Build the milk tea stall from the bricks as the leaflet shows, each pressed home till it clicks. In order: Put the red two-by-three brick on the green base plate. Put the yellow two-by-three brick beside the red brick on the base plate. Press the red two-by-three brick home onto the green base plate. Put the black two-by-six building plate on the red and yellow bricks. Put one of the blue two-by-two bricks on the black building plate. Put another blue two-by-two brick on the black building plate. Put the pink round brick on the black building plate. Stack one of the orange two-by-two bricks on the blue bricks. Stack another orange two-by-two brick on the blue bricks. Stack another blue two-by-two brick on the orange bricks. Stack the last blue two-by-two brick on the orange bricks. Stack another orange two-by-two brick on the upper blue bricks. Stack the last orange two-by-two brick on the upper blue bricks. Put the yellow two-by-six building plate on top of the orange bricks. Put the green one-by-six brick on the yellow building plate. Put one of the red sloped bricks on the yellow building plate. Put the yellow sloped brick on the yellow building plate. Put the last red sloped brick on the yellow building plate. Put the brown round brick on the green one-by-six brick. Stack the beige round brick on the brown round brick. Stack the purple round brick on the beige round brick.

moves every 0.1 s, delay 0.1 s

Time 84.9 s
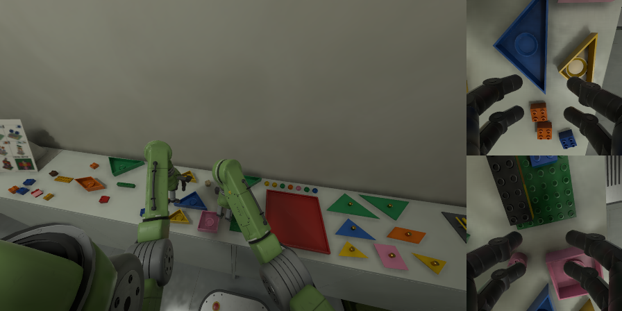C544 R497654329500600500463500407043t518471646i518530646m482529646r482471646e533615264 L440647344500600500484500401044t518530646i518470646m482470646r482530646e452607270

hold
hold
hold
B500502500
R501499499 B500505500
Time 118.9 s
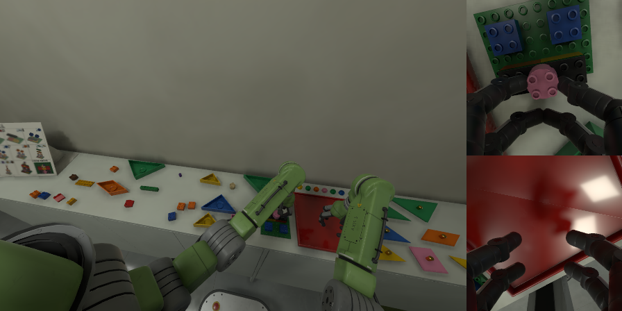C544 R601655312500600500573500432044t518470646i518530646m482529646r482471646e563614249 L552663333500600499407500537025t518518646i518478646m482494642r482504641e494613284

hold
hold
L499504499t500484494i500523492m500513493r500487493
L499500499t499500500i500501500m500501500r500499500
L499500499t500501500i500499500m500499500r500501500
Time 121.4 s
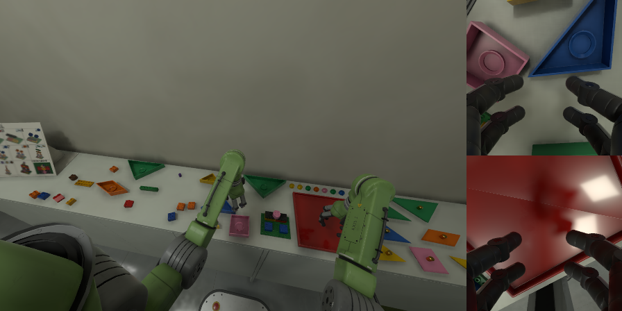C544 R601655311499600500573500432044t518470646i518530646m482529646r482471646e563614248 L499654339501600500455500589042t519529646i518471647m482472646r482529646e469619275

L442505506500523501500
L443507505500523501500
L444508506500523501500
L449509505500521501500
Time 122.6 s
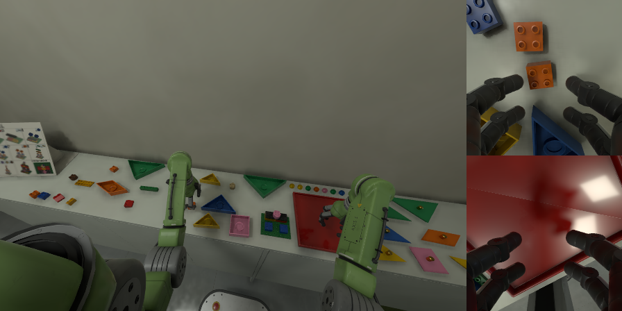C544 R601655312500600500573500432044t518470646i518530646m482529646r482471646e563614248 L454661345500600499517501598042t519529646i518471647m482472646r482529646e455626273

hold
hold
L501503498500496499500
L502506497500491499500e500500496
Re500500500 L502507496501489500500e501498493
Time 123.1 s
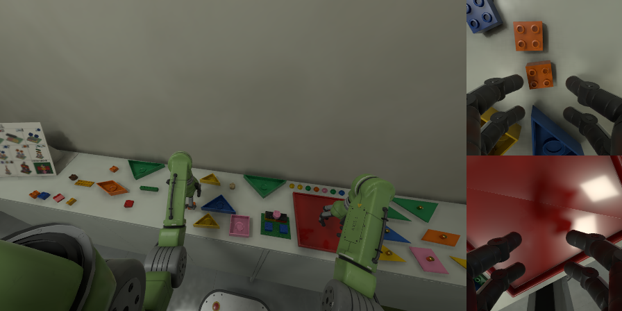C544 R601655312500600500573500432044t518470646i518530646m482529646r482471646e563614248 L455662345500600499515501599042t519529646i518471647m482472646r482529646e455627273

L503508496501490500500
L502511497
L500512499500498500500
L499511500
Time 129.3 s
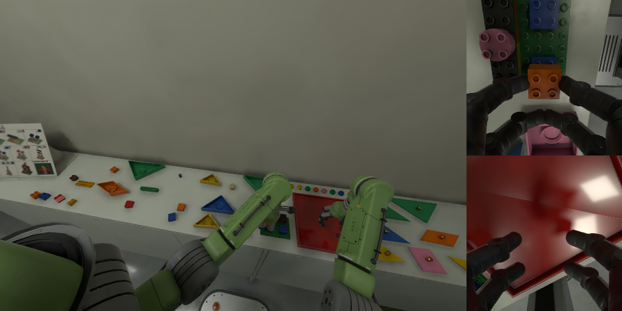C544 R601656312500600500573500432044t518470646i518530646m482529646r482471646e563615248 L535660318500600500483500401025t519520646i518479646m482495641r482505641e477609268

hold
hold
L499504500
L498509501501501501500
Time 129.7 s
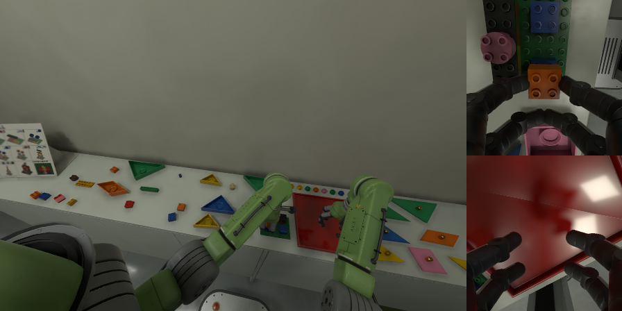C544 R601656312500600500573500432044t518470646i518530646m482529646r482471646e563615248 L536660318501600500484500401025t519520646i518479646m482495641r482505641e477609268

L498510500
L499508499
L499505499
L499503499
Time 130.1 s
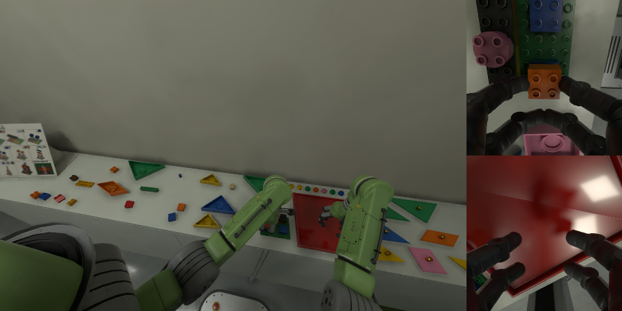C544 R601656312500600500573500432044t518470646i518530646m482529646r482471646e563615248 L535664318499600501483500401025t519520646i518479646m482495641r482505641e477610268

L499502500
L499500501
L498500500
L497500498
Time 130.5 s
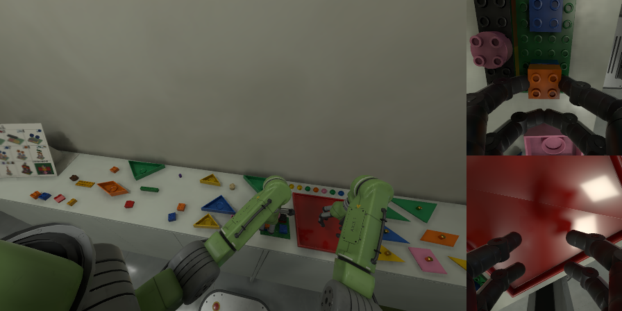C544 R601656312500600500573500432044t518470646i518530646m482529646r482471646e563615248 L536665319500600501483501402025t519520646i518479646m482495641r482505641e478611268

L498500497
L500500497
L501500498
L501500500
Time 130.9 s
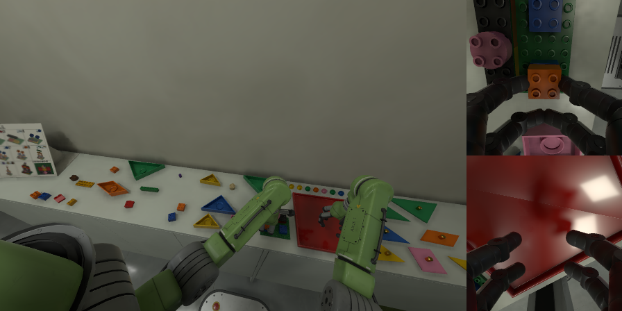C544 R601656312500600500573500432044t518470646i518530646m482529646r482471646e563615248 L535665318500600501483501401025t519520646i518479646m482495641r482505641e477611268

L500501501
L499502500
L498503499
L498505499
L498507500
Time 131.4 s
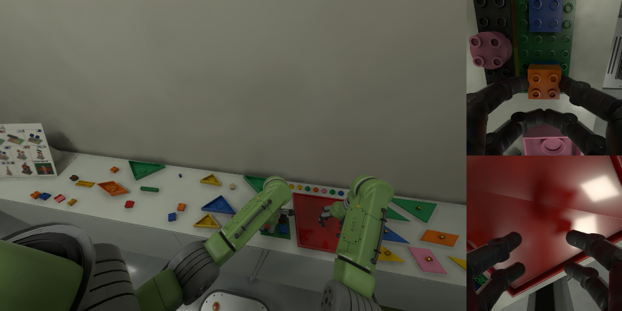C544 R601656312500600500573500432044t518470646i518530646m482529646r482471646e563615248 L536665319500600501483501402025t519520646i518479646m482495641r482505641e477611268

L498508500
L498508499
L498510499
hold
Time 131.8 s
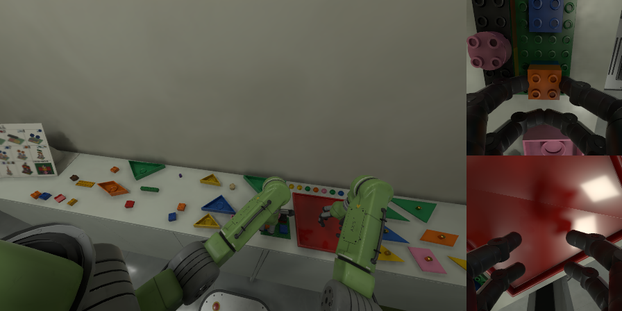C544 R601656312500600500573500432044t518470646i518530646m482529646r482471646e563615249 L536666319501600501483501402025t519520646i518479646m482495641r482505641e478612269

hold
hold
R500493501 L498504499t500485495i500522492m500511495r500489495
R500485501 L498499499t500499500i500501500m500501500r500499500
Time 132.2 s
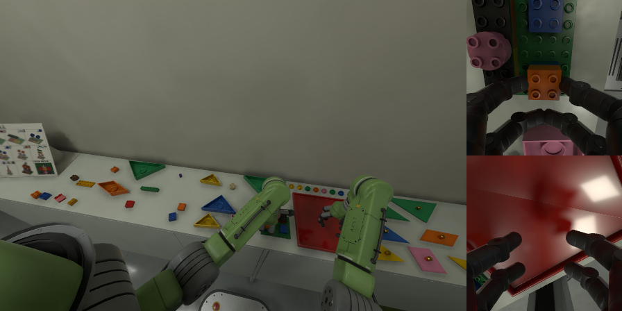C544 R601656312500600500573500432044t518470646i518530646m482529646r482471646e563615249 L536666319501600501483501402025t519520646i518479646m482495641r482505641e478612269

R500481500 L498499499t500501500i500499500m500499500r500501500
R499482499 Lt500501500i500499500m500499500r500501500
R498489498 L498500499t500501499i500499499m500498499r500501499
L498500499500500500500t500502500i500498500m500498500r500502500
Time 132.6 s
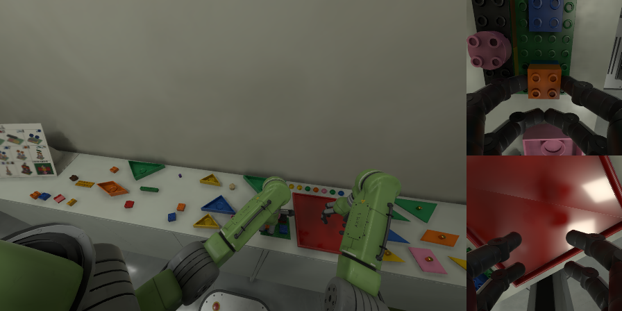C544 R601649312500600500573500432044t518470646i518530646m482529646r482471646e563610249 L536666318500600500483500401030t519522646i518477647m482493642r482508642e477611268

R499499499 Lt500509500i500493500m500485503r500514503
L499499500i500492500m500483504r500517504
L499496500t500505500i500495500m500483504r500517504
L499492499t500500501i500499500m500489502
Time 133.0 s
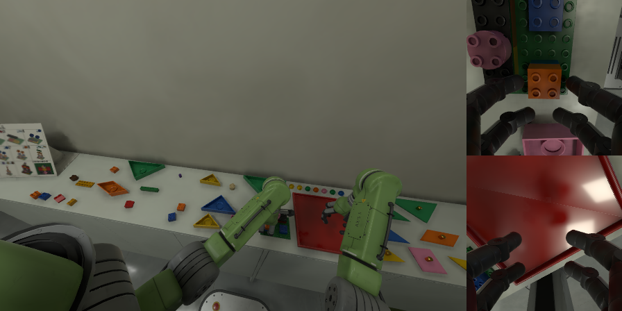C544 R601649312500600500573500432044t518470646i518530646m482529646r482471646e563610249 L535666318500600500483500401044t519530646i518470646m482480644r482520645e477611268

L499487499r500506501
L496483499t500499500m500496501
L481481501500501500500i500501500m500498501e492500498
L464482503500502500500
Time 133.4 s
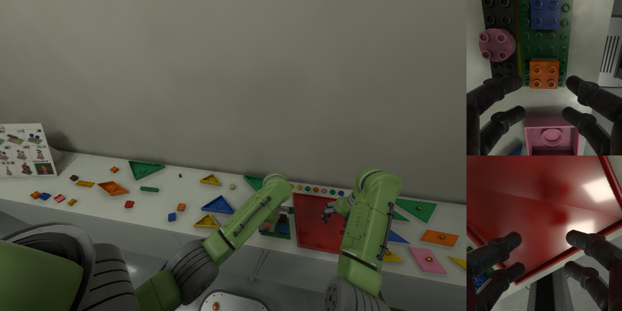C544 R601649312499600500573500432044t518470646i518530646m482529646r482471646e563609249 L534660319500600501483501402043t519529647i518470646m482472646r482528646e477609268

L450486505500503500500
L444490506500503501500
L445496506499503501500
L451500505
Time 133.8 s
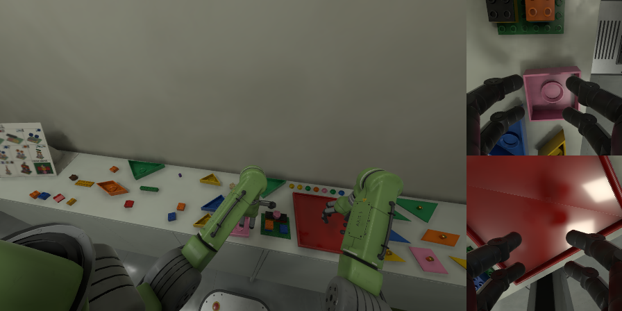C544 R601648312499600500573500432044t518470646i518530646m482529646r482471646e563609249 L514654321500600501479501402042t519529646i518471646m482471647r482528646e467608263

L461502504500502501500
L472503502
L485502501
hold
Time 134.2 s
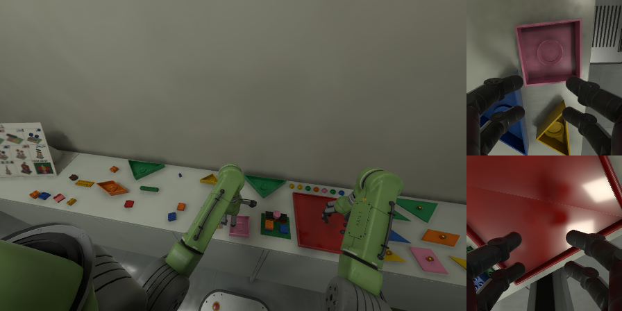C544 R601648312499600500573500432044t518470646i518530646m482529646r482471646e563609249 L499655323500600500476501403042t519529646i518471646m482471647r482528646e461610259

hold
L499499499
hold
hold
R499499499
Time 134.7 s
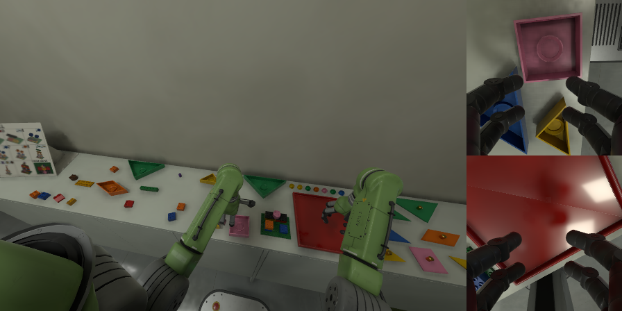C544 R601648312500600500573500432044t518470646i518530646m482529646r482471646e563609249 L499654323500600500476500403042t519529646i518471646m482471647r482528646e461610258

R498499499
hold
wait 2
B500502500
B500507500
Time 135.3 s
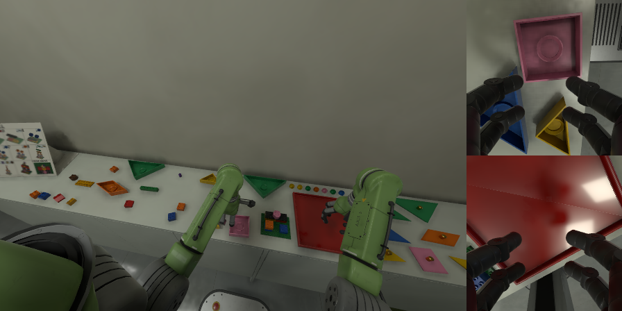C544 R601648312500600500573500432044t518470646i518530646m482529646r482471646e563609249 L499655323500600500476500403042t519529646i518471646m482471647r482528646e461610258

L499500499 B500516500
B500525500
B501532500
B501540500
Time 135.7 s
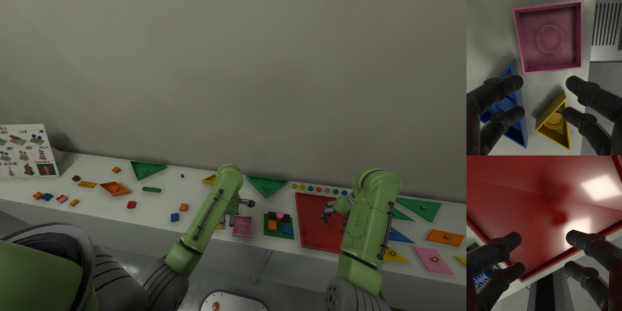C544 R600648312499600500573501432044t518470646i518530646m482529646r482471646e561609249 L498655323499600501476500403042t519529646i518471646m482471647r482528646e458610259

B501547500
B501553500
B501557500
B500561500
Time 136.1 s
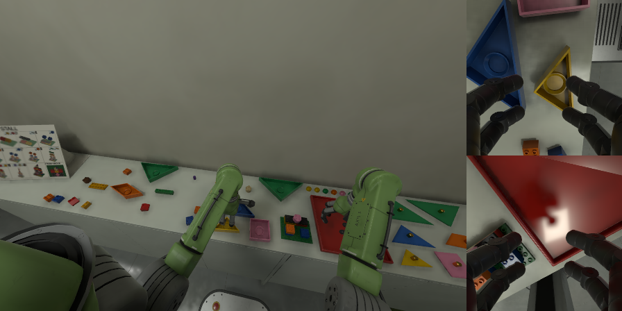C544 R600648312499600500573500432044t518470646i518530646m482529646r482471646e563609249 L498655323500600500476500403042t519529646i518471646m482471647r482528646e460610258

B501565500
B501568500
B501569500
B501569500
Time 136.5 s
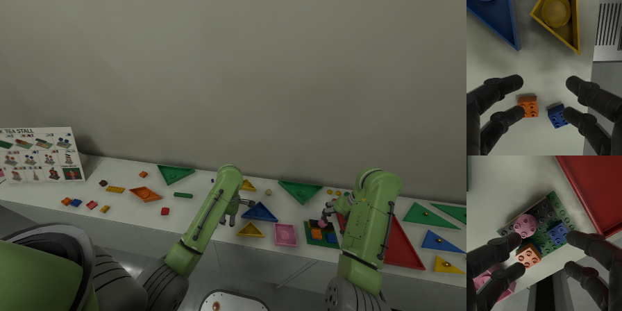C544 R600648312499600500573500432044t518470646i518530646m482529646r482471646e563609249 L499655323500600501476500403042t519529646i518471646m482471647r482528646e460610259

B501568500
B501566500
B501562500
B501558500
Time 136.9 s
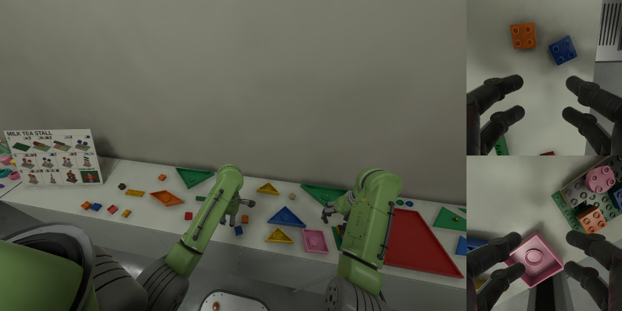C544 R601648312500600500573500432044t518470646i518530646m482529646r482471646e564609249 L499655323500600500476500403042t519529646i518471646m482471647r482528646e461610258

B501553500
B501548499
B500541499
B500533500
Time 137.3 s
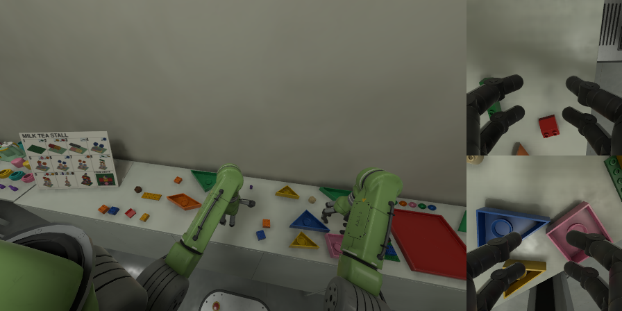C544 R601647312500600500573500432044t518470646i518530646m482529646r482471646e564609249 L499655323500600500476500403042t519529646i518471646m482471647r482528646e461610258

B500525501
B501518500
B500509500
hold
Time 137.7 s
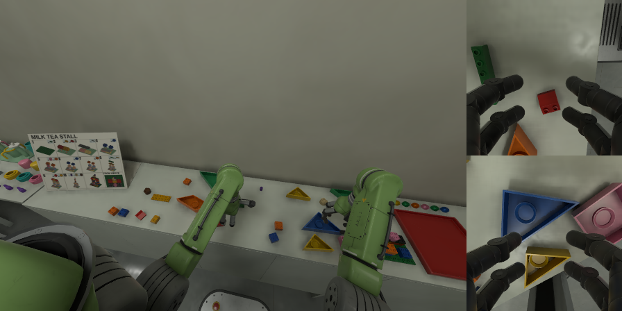C544 R601647312500600500573500432044t518470646i518530646m482529646r482471646e565609249 L500655323500600500476500403042t519529646i518471646m482471647r482528646e462610258

hold
hold
hold
hold
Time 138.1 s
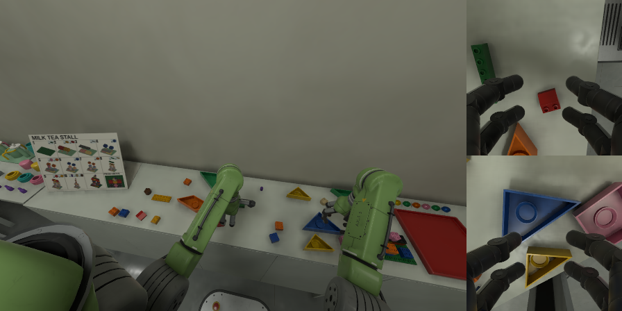C544 R601648312499600500573500432044t518470646i518530646m482529646r482471646e563609249 L499655323500600500476500403042t519529646i518471646m482471647r482528646e460610258

L496500500
L489500504
L480500508500501500500
L469500514500502500500
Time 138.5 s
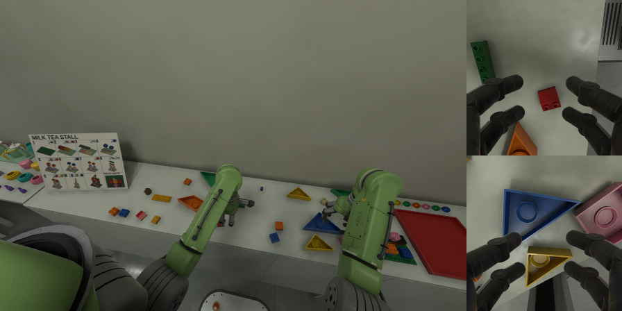C544 R601648312500600500573500432044t518470646i518530646m482529646r482471646e564609249 L497655324500600500476500403042t519529646i518471646m482471647r482528646e461610258

L459501519500502500500
L450502524500503500500
L444502526500503501500
L443502527501503501500
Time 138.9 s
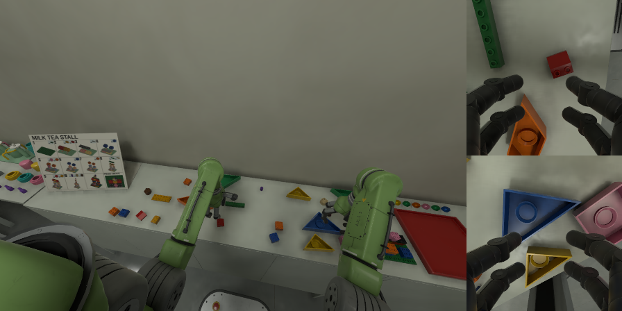C544 R601648312499600500573500432044t518470646i518530646m482529646r482471646e563609249 L481655332501600500473500404042t519529646i518471646m482471647r482528646e458611261

L443502527501503501500
L443502526501503501500
L443501526501503501500
L443501526501503501500
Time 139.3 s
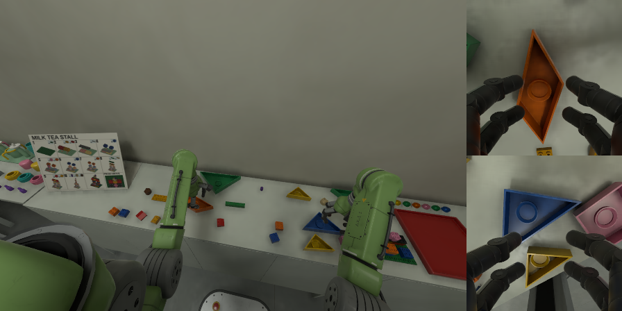C544 R601648312500600500573500432044t518470646i518530646m482529646r482471646e563609249 L457656344501600500469500405042t519529646i518471646m482471647r482528646e455612269

L442501524501503501500
L440502518501503501500
L439502510501503501500
L438502501501503501500
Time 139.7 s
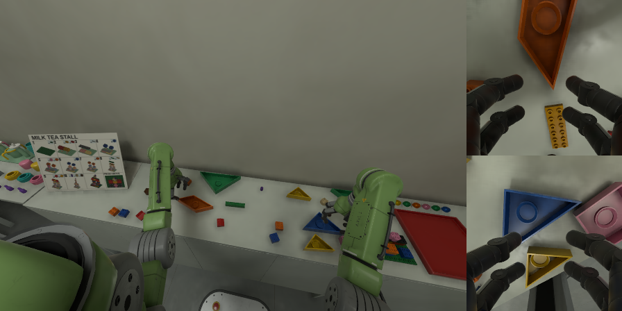C544 R601648311500600500573500432044t518470646i518530646m482529646r482471646e563609249 L433657354501600500465500406042t519529646i518471646m482471647r482528646e448612280

L438502494501503501500
L438503489501503501500
L438503487500503501500
L438503486500503501500
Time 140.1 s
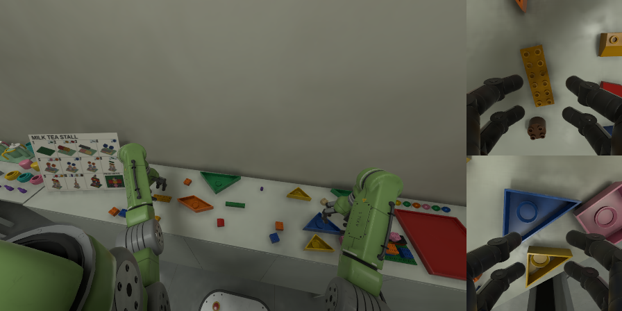C544 R601648311500600500573500432044t518470646i518530646m482529646r482471646e563609249 L407659353501600500460501408042t519529646i518471646m482471647r482528646e438612284

L439503487500503501500
L439503487501503501500
L440503487501503502500
L445502487500503502500
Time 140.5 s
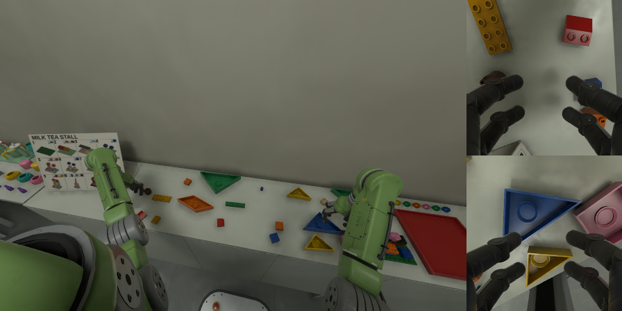C544 R601648311500600500573500432044t518470646i518530646m482529646r482471646e564609249 L384660348501600500457500410042t519529646i518471646m482471647r482528646e425611287

L452501489500503501500
L463501491
L472500493501501502500
L482500495500501502500
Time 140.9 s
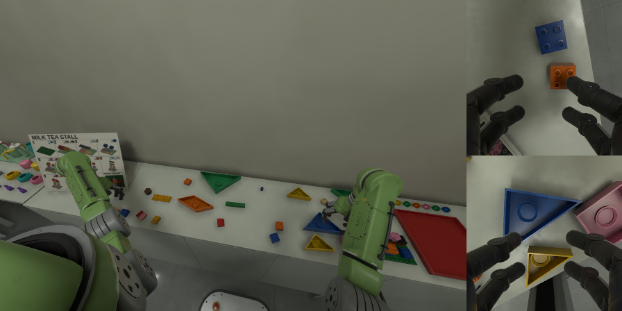C544 R601647311500600500573500432044t518470646i518530646m482529646r482471646e564609249 L360662343502600500453500412042t519529646i518471646m482471647r482528646e414607290

L489499497
hold
L499499499
hold
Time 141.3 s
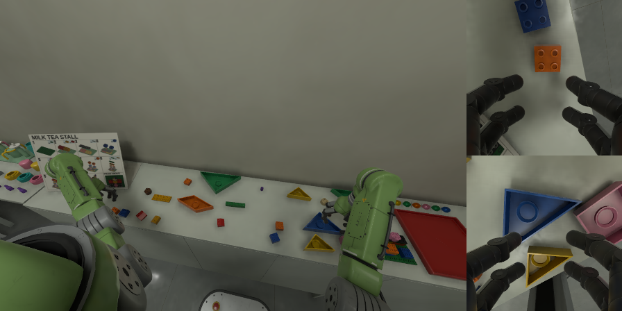C544 R601648311500600500573500432044t518470646i518530646m482529646r482471646e564609249 L354662342500600499452500412042t519529646i518471646m482471647r482528646e410606290

L501499499501500500500
hold
hold
hold
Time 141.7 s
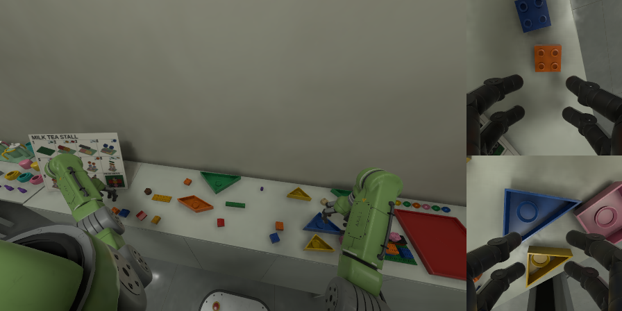C544 R601648311500600500573500432044t518470646i518530646m482529646r482471646e564609249 L354662342500600500452500412042t519529646i518471646m482471647r482528646e410606290

hold
L502499499
L502498499
L502498499
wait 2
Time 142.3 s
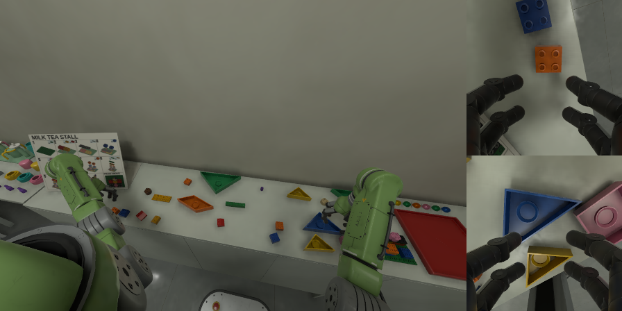C544 R601648311500600500573500432044t518470646i518530646m482529646r482471646e564609249 L354662342500600500452500412042t519529646i518471646m482471647r482528646e411606290

hold
L503502496500499500500
L506505493500498500500
L508506492500498500500
L507506492500498501500
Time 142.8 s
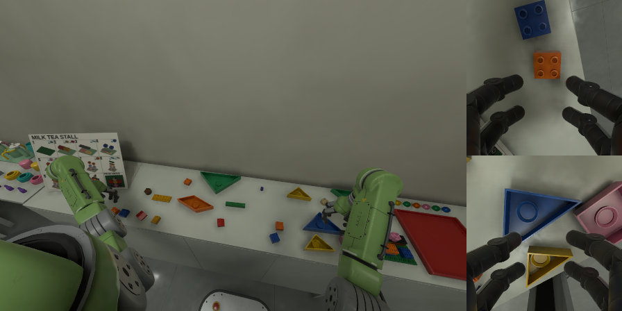C544 R601648311500600500573500432044t518470646i518530646m482529646r482471646e564609249 L356664341500600500454500411042t519529646i518471646m482471647r482528646e412608289

L505510495
L502512498
L501511499
L500508499
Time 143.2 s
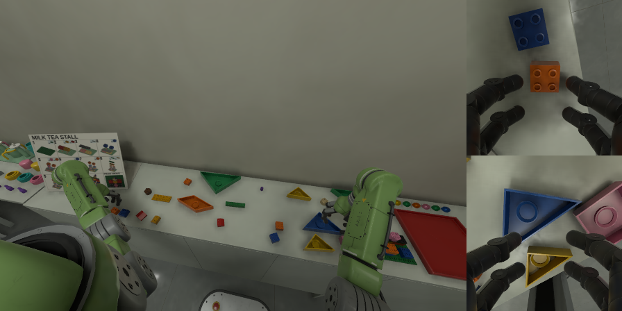C544 R601648312500600500573500432044t518470646i518530646m482529646r482471646e564609249 L357668339499600500455500411042t519529646i518471646m482471647r482528646e414611287

L501506499
L501503499
hold
hold
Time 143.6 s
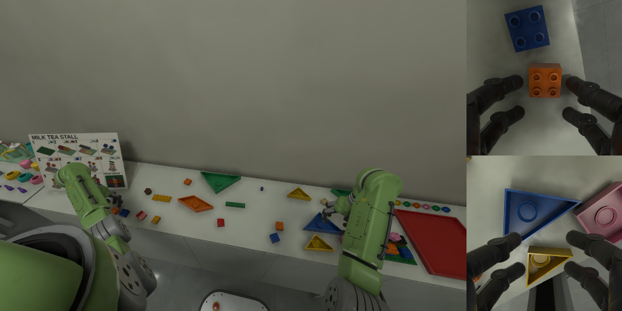C544 R601648311500600500573500432044t518470646i518530646m482529646r482471646e564609249 L357671339500600500455500411042t519529646i518471646m482471647r482528646e414612287

hold
Lt500495500i500505500m500506500r500495500
Lt500490500i500511500m500511500r500490500
Lt500489500i500512500m500512500r500489500
Lt500495500i500505500m500504500r500496500
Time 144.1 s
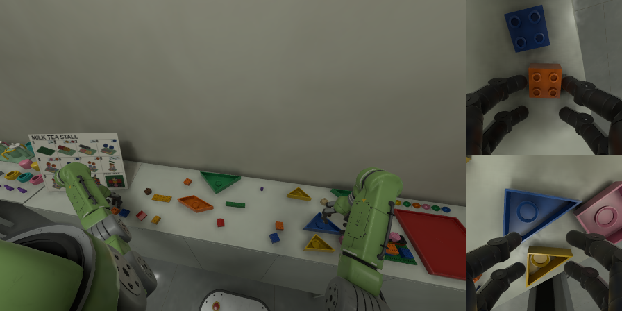C544 R601648312500600500573500432044t518470646i518530646m482529646r482471646e564609249 L357671339499600500455500411030t519523646i518477647m482478647r482523646e414612287

Lt500493497i500511496m500510496r500491497
Lt500483492i500526488m500523489r500478490
Lt500473487i500539479m500534480r500466481
Lt500474487i500537480m500527484r500473484
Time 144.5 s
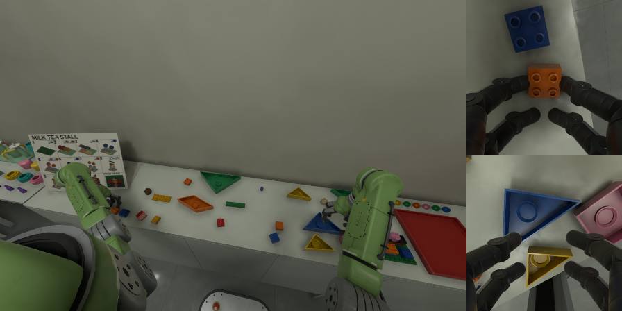C544 R601648312500600500573500432044t518470646i518530646m482529646r482471646e564609249 L357671339499600500455500411026t519521646i518479646m482494641r482507641e414612287

Lt500471486i500539479m500522487r500478487
Lt500472487m500521488r500478488
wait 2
L501498499
L501495499
L501490499
